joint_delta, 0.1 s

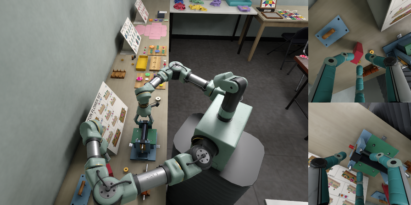R joints 98 6 -93 95 -117 107 114, 451 46 161, 1 -2 -100, -50 87 -2, 63, tips 0 -45 146, 31 18 147, -32 19 146. L joints 111 64 -106 102 -116 112 -61, 461 388 199, -1 -1 -100, 48 -88 0, 32, tips 0 24 146, 21 -12 146, -21 -12 147. Torso joints 340. Base. Camera -21 620 1056, 41 -59 -70, -82 -57 0

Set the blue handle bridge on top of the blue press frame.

R510500504497508507494496t500507500i500500500m501500501 L465513510455480488640501t500501500i500500500m501501500 B500500500
